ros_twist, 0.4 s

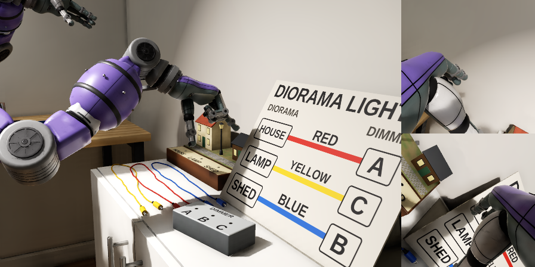R 643 -399 958, 17 -46 -87, 98 7 16, 72, tips 15 -12 123, 15 105 124, 6 43 75, -10 40 66. L 517 139 1211, 59 -54 -60, -74 -66 -13, 96, tips 15 12 123, 21 -106 124, 4 -106 125, -13 -107 122. Base. Camera 163 -1159 1159, 49 84 -22, 86 -51 0

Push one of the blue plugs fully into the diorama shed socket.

right_twist: {linear: {x: -0.059, y: -0.006, z: -0.054}, angular: {x: 0.21, y: 0.33, z: -0.21}}
right_gripper: {position: 0.072}
right_thumb: {thumb_x: 0.000, thumb_y: 0.000, thumb_z: 0.000}
right_index: {index_x: 0.000, index_y: 0.000, index_z: 0.000}
right_middle: {middle_x: 0.000, middle_y: 0.000, middle_z: 0.000}
right_ring: {ring_x: 0.000, ring_y: 0.000, ring_z: 0.000}
left_twist: {linear: {x: 0.000, y: 0.000, z: 0.000}, angular: {x: 0.00, y: 0.00, z: 0.00}}
left_gripper: {position: 0.096}
left_thumb: {thumb_x: 0.000, thumb_y: 0.000, thumb_z: 0.000}
left_index: {index_x: 0.000, index_y: 0.000, index_z: 0.000}
left_middle: {middle_x: 0.000, middle_y: 0.000, middle_z: 0.000}
left_ring: {ring_x: 0.000, ring_y: 0.000, ring_z: 0.000}
cmd_vel: {linear: {x: 0.000, y: 0.000}, angular: {z: 0.000}}
